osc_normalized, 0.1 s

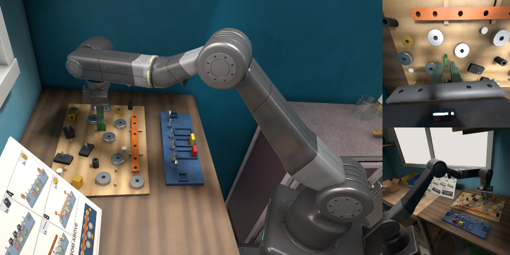R 768 -14 919, 0 0 -100, -58 81 0, 18. Base. Camera 335 555 1509, 18 -75 -64, -92 -36 17

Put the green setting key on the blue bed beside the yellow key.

[-0.002, 0.000, -0.043, -0.008, -0.010, 0.013, 0.67, 0.000, 0.000, 0.000]
